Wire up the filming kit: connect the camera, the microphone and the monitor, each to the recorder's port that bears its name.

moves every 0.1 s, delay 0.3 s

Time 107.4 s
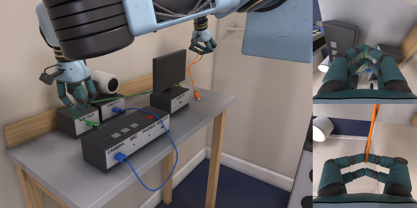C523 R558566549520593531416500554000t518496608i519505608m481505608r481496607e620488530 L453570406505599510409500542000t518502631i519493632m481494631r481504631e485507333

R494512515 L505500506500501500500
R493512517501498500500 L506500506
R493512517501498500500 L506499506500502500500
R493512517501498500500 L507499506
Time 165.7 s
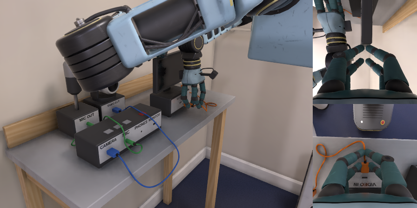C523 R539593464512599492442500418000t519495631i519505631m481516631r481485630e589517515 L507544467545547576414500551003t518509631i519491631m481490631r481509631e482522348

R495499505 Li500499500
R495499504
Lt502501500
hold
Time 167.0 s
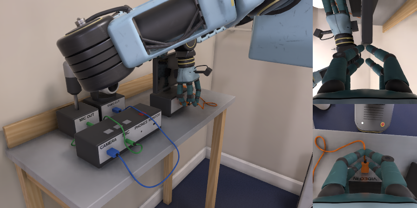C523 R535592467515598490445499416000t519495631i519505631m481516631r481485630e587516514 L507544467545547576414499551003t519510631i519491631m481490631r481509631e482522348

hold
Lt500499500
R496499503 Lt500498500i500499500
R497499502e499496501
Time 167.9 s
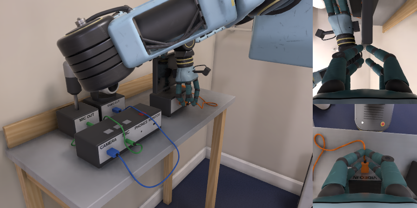C523 R534592468515598489445499416000t519495631i519505631m481515631r481485631e587516514 L507544467545547576414500551005t518510631i519489632m481490631r481509631e482522348

Li500503499
hold
hold
Rt500524484i500465472m500464477r500536477 L502497499i500504499
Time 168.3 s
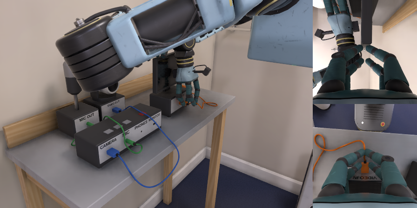C523 R535592468515598489445500416000t519495631i519505631m481516631r481485631e587516514 L507544467545547576414500551005t518509631i519488631m481490631r481509631e482522348

Rt500508494i500483488m500479490r500520490 L502492499
Rt500489500i500509499m500500499r500499499 L502487499t501500500i500504499
Rt500482501i500519500m500508501r500491501 L502485499i500501500
R502500499t500481501i500521500m500508500r500491500 L501489499i500499500
R502498499t500488501i500520501m500508501r500491501 L501493499500499500500t499506500i500493501m500494500r500506500
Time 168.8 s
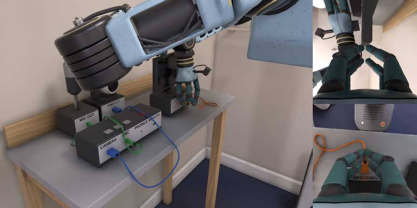C523 R535592468515598489445500416000t519494630i519505631m481516631r481485631e587515514 L507542467545547576414500551002t519509631i519491631m481490631r481509631e482521348

R502487500t500497500i500508500m500503500r500496500 L497490496497496501500t499514500i500485500m500486499r500514500
R503476504i500501500r500499500 L493485493494493501500i500486500
R510473513500503500500i500497500r500501500 L488484487490488501500t500509500i500490500m500491500
R520478524500506500500t500505500i500496500m500495500r500505500 L484487483487483501500
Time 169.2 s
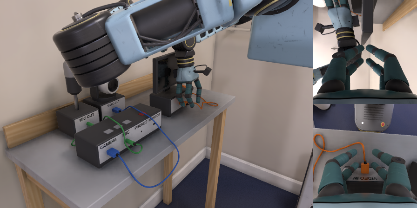C523 R535592468515598489445500416035t519475631i519526631m481524631r481476631e587515514 L507539466544547576414500550008t519512631i519489631m481488631r481512631e481520348

R531486539501509501500t500505500i500496500 L482490481486479502500
R540493550501512501500t500505500i500496500m500495500r500505500 L481492480486477502500
R543498557502513501500i500496500m500497500e562485512 L480493480488476502500e499481489
R540501560502513500500t500501500i500498500m500499500r500501500e557485507 L480493480489475502500e499482489
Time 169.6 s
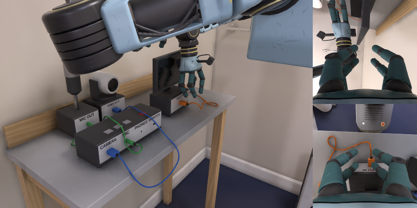C523 R539583473514598489442499419029t519478631i519524631m481522631r481478631e593512518 L502534462532557576407505535031t519523631i519477631m481477631r481523631e480514345

R525504561501511500500t500504499i500495499m500494498r500506498 L480494479491474503500
R507507561501510500500t500501500i500498500m500499500r500501500 L479494479493474503500
R486510562501508500500 L478494479495474504500
R472512563501506500500 L479495480496475504500
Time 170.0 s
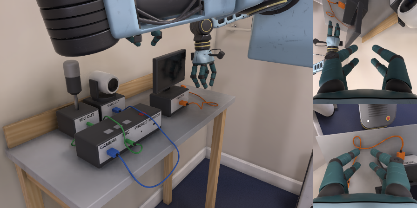C523 R552582494511599488430499429022t519482631i519520631m481519631r481481631e614507523 L494532455508569572400506506031t519524631i519477631m481477631r481523631e480507340

R463513563501505500500t500499500 L486496486498482503500
R461513563502505501500
R460513563502505501500e447509491 L499499497
R462512559502504501500
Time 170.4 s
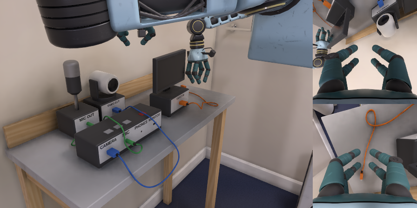C523 R547586516510599487423499436019t519483631i519518631m481517631r481483631e616506523 L486530447483573567403501475031t519524631i519476631m481477631r481523631e480504337

R473508540
R486503518
hold
R500499500502500501500
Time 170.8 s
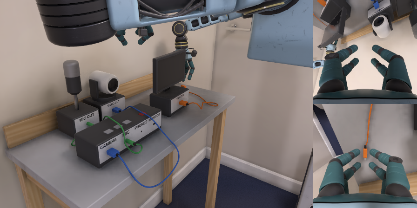C523 R533591538509599486420499440020t519482631i519518631m481517631r481482631e598510520 L485530446480573566405500470031t519524631i519476631m481477631r481523631e480503336

hold
R500502500
R499508499501501500500
R499515499
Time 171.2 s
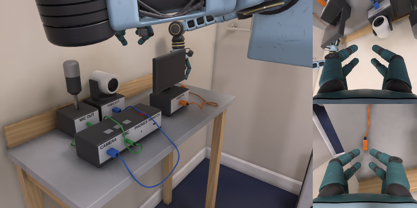C523 R531591540508599488420500440020t519482631i519518631m481517631r481482631e593511518 L485530446480573566405500470031t519524631i519476631m481477631r481523631e480503336

R500518499502501501500
R500518499
R501516499
R501513499
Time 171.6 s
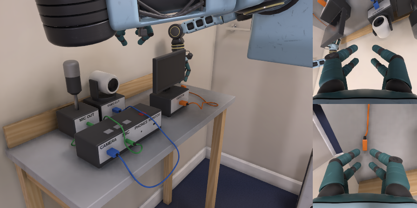C523 R531595540508599489419500441020t519482631i519518631m481517631r481482631e592512517 L485530446480573566405500470031t519524631i519476631m481477631r481523631e480503336

R501508499
hold
hold
Rt500505500i500496500m500496500r500505500
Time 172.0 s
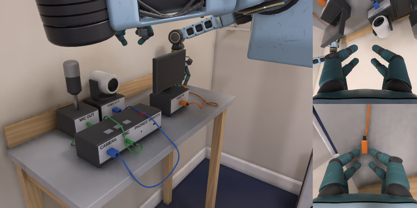C523 R531600540507599490419500441020t519482631i519518631m481517631r481482631e591515516 L485530446480573566405500470031t519524631i519476631m481477631r481523631e480503336

hold
Rm500495500
Rt500505500i500496500m500495500r500505500
Rt500505500i500496500m500495500r500505500
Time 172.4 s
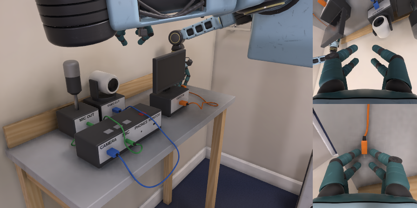C523 R531601540507599490419500441016t519484631i519517631m481516631r481484631e591516516 L485530446480573566405500470031t519524631i519476631m481477631r481523631e480503336

Rt500502500m500495500
Rt500499500i500501500m500495500r500505500
Rm500495500r500505500
Rm500495500r500505500
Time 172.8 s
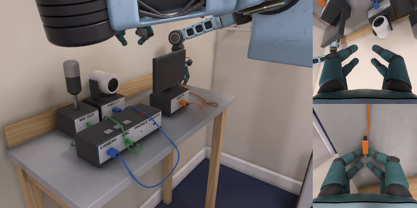C523 R531601540507599490419500441009t519489631i519514631m481511631r481489631e591516516 L485530446480573566404500470031t519524631i519476631m481477631r481523631e480503336

Rt500506498i500492497m500494497r500506497
Rt500517492i500476488m500479487r500521487
Rt500525485i500463477m500467475r500533475
Rt500527483i500461472m500464471r500536471
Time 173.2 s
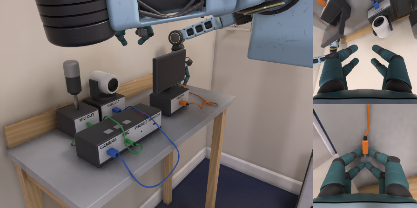C523 R531601540507599490419500441011t519488631i519515631m481507631r481493631e591516516 L485530446480573566404500470031t519524631i519476631m481477631r481523631e480503336

hold
R501493499t500525485 L511500507501497495500
R502483497 L528500521503493486500
R506473492498499501500t500523486i500464475m500468475r500532475 L543500533504490478500
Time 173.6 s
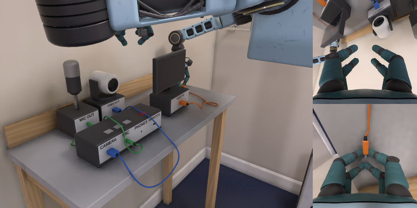C523 R531601541507599490419500441005t519491630i519512630m481505630r481495630e591516516 L485530446480573566404500470031t519524631i519476631m481477631r481523631e480503336

R513467482496498503500t500518491i500471483m500475483r500526483 L552500540505489474500
R521462471493497505500t500516492i500472485m500476485r500524485e543479516 L554500541504488473500
R529459460491496507500t500519490i500469481m500473481r500527481 L555500541504488473500
R533459451488495508500t500522488i500465478m500469478r500531478 L554504536503488474500
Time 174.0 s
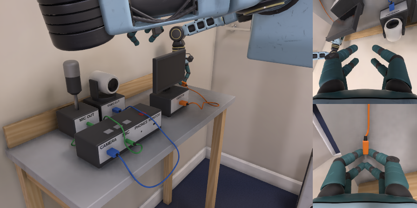C523 R532595539507599489419499441005t519491630i519512630m481505630r481495630e594514518 L495530454487573567409518463031t519524631i519476631m481477631r481523631e478506345

R535461446486494510500t500524486i500462474m500467474r500534474 L552511530503490477500
R533468441484493512500t500525485i500461472m500465472r500535472 L550523519502492480500
R530478437482491515500 L547535508502493484500
R521488436479490519500 L545545500501495487500
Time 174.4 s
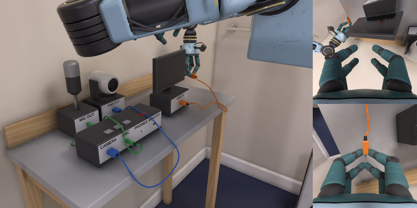C523 R541581525498598480423486438005t519491630i519512630m481505630r481495630e612506523 L514531469501572569426547451031t519524631i519476631m481477631r481523631e478512365

R511496439477489522500 L545550495501496489500e517534502
R497503445478489524500 L544552493501496490500
R484511452480491523500 L544552493501496490500
R481513464485494517500 L544552493500496490500
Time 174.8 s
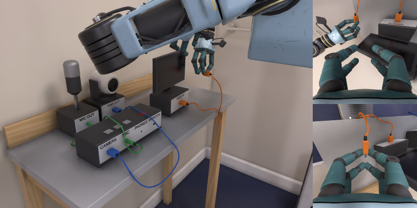C523 R550574503483590459435458436005t519491630i519512630m481505630r481495630e632504521 L531544473509570570441561447031t519524631i519476631m481477631r481523631e482523374

R487508480491497510500 L543553492500496490500
R494503491 L536543493500497492500
Rt500523487i500464475m500468475r500532475 L522526494
Rt500518491i500471483m500474483r500526483
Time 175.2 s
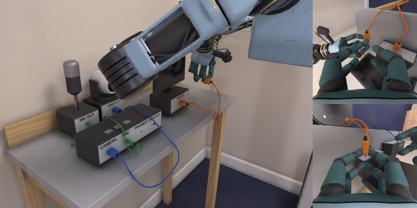C523 R546577488469573438455432442005t519491630i519512630m481505630r481495630e634507520 L547562472514569571452568444031t519524631i519476631m481477631r481523631e490536374

Rt500512495i500479490m500482490r500518490
Rt500511496i500480491m500484491r500516491
hold
Rt500512495
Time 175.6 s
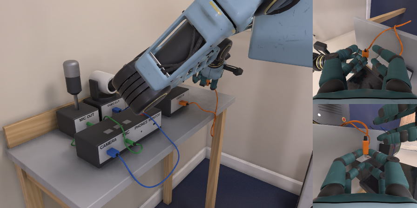C523 R545577487468570437457430443005t519491630i519512630m481505630r481495630e633509520 L554571471516568572457570443031t519524631i519476631m481477631r481523631e497543373

hold
R501499498 L500500498
hold
hold
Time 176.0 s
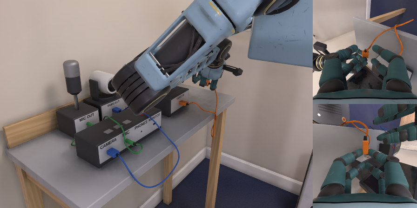C523 R545577487468570437457430444006t519490631i519512631m481505630r481495630e633509520 L554571471516568572457570443031t519524631i519476631m481477631r481523631e497543372

L500499498
hold
hold
hold
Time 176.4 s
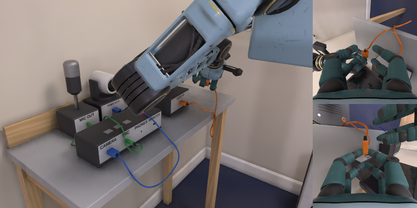C523 R545577487468570437457430444006t519490631i519512631m481505630r481495630e634509520 L554571470516568572457570443031t519524631i519476631m481477631r481523631e497543372

hold
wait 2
L501506504502501499500
L503512509503502498500
L504515511503503498500
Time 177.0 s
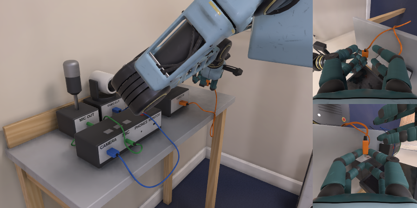C523 R545577487468570437457430444006t519490631i519512631m481505630r481495630e634509520 L554571470516568572457570443031t519524631i519476631m481477631r481523631e497543372

L503513511503502498500
L503511510
L503509509
L502506506
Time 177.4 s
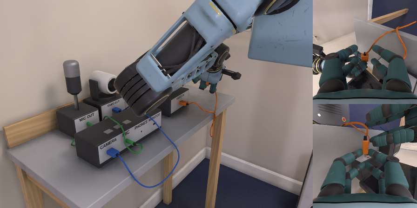C523 R545577487468570437457430443006t519490631i519512631m481505630r481495630e634509520 L555575474519566573457572446031t519524631i519476631m481477631r481523631e498544372

hold
hold
Lt500495500i500505500m500506500r500495500
hold
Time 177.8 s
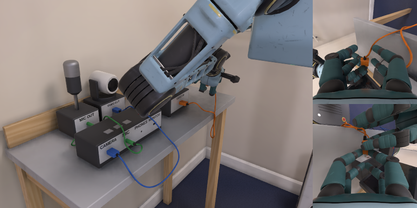C523 R545577487468570437457430443006t519490631i519512631m481505630r481495630e634509520 L555578477520564574457574447031t519524631i519476631m481477631r481523631e500545374

Li500505500r500495500
Lt500495500i500505500m500506500r500495500
Li500505500m500506500r500495500
Lt500495500i500505500m500501499r500495500
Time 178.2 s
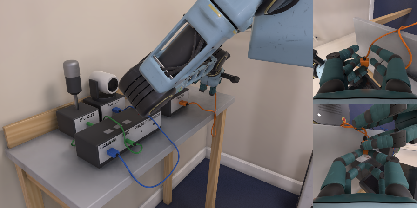C523 R545577487468570437457430443006t519490631i519512631m481505630r481495630e634509520 L555578477520564574457574447024t519520631i519480631m481481631r481520631e500545374

Lt500495500i500505500m500500499r500501500
Lt500495500i500505500r500501499
Lt500495500i500505500
Lt500495500i500505500
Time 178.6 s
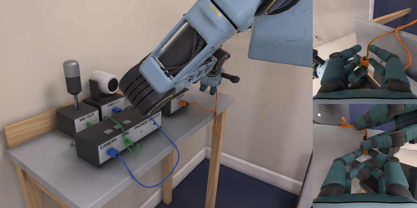C523 R545577487468570437457430443006t519490631i519512631m481505630r481495630e634509520 L555578477520564574457574447014t519515631i519485631m481482632r481517632e500545374

Lt500495500i500505500
Lt500494500i500505500
Lt500494500i500505500
Lt500493499i500506499r500501500
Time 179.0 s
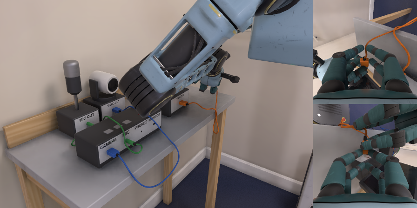C523 R545577487468570437457430443006t519490631i519512631m481505630r481495630e634509520 L555578477520564574457574447003t519510631i519491631m481482631r481518631e500545374

Lt500498499i500508499
Lt500490496i500512495m500510497r500491498
Lt500479488i500528483m500527488r500475489
Lt500469480i500538469m500539476r500463477
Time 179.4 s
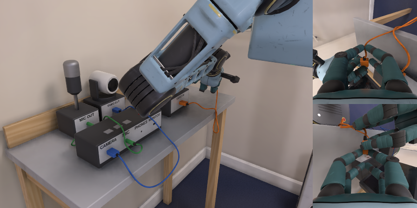C523 R545577487468570437457430443006t519490631i519512631m481505630r481495630e634509520 L555578477520564574457574447000t519508633i519491633m481482631r481518631e500545374

Lt500468478i500541465m500541472r500461474
Li500539467
Lt500471480r500462475
Rt500509496i501484493m500487493r500513493
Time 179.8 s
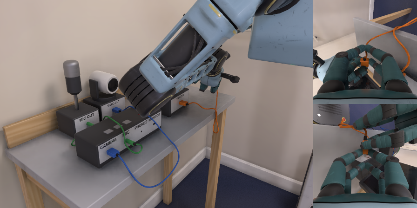C523 R545577487468570437457430444006t519490631i519512631m481505630r481495630e634509520 L556578477520564574457574447000t519505631i519495631m481485631r481515630e500545374

Rt500503499i500495498m500496498r500504498
Rt500499500i500501500m500501500r500499500
Rt500497500i500503500m500503500r500497500
Rt500495500i500505500m500505500r500495500
Rt500490500i500509500m500511501r500489501
Rt500493500i500507500m500511501r500489501
Ri500502500
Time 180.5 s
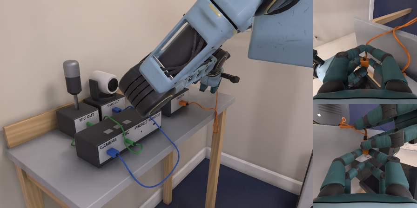C523 R545577487468570437457430444011t519487631i519515631m481508630r481492630e634509520 L555578477520564574457574447000t519505631i519495631m481485631r481515630e500545374

Rm500505500
Rr500498500
R501498500
R505489508
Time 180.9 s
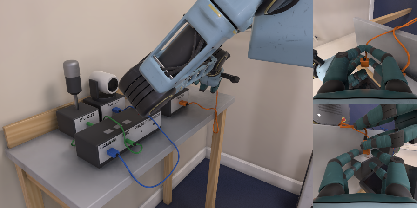C523 R545577487468570437457430444025t519480631i519521631m481519631r481481631e634509520 L555578477520564574457574447000t519505631i519495631m481485631r481515630e500545374

R508477515501500501500
R505467514502499502500
R497460506504497505500t500505500i500495500m500495500r500505500 L498500495499500501500
R485453492508496508500 L485504478493500506500
R474447480511495511500r500505500e494488504 L471509459487499511500e479484483
